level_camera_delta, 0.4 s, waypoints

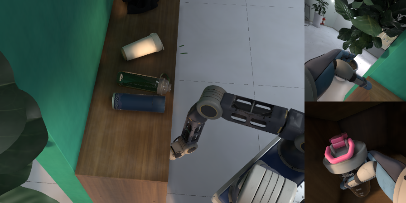R -35 1395 493, -40 38 -83, -90 -1 43, 77, tips 12 -6 104, 17 86 105, 3 82 106, -11 81 103. L -6 986 178, -56 14 82, 83 -1 56, 81, tips 13 10 103, 18 -89 104, 3 -89 105, -11 -90 102. Camera 1845, -1 85 53, 100 2 0

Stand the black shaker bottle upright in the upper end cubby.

R500508500499499500485t500531502i500484503m500492500r500495500 L500500500500500500500
